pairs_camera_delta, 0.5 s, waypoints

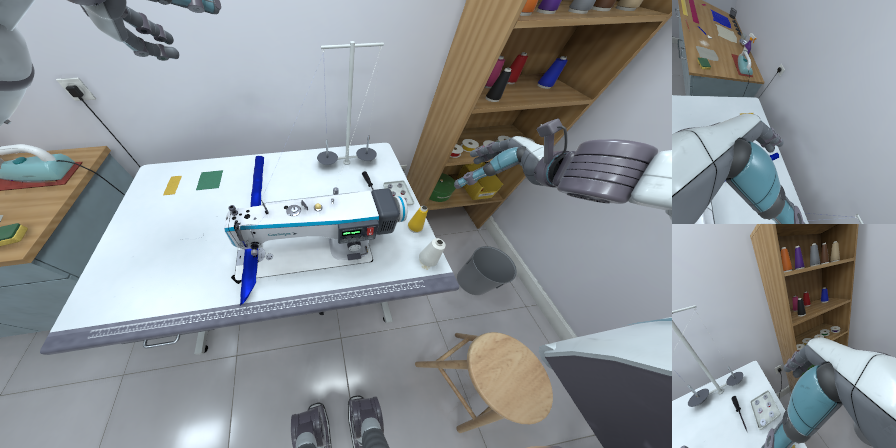R 351 -146 582, -54 12 83, 60 -64 48, 117, tips 22 -11 153, 30 126 155, 6 127 154. L -262 -345 389, 46 -37 80, 86 -1 -50, 119, tips 21 14 152, 30 -130 154, 6 -130 154. Base. Head -10 54. Camera 716, 0 -59 -81

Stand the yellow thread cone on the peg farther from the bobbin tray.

R: position x=-6 y=+49 z=+92 rotation rx=-0.5 ry=+0.0 rz=+0.0 grip=-39 thumb thumb_x=+0 thumb_y=+21 thumb_z=+1 index index_x=+0 index_y=-20 index_z=+0 middle middle_x=+0 middle_y=-21 middle_z=+0 | L: position x=+0 y=+0 z=+0 thumb thumb_x=+0 thumb_y=+0 thumb_z=+0 | head pan=-0.1 tilt=+0.0
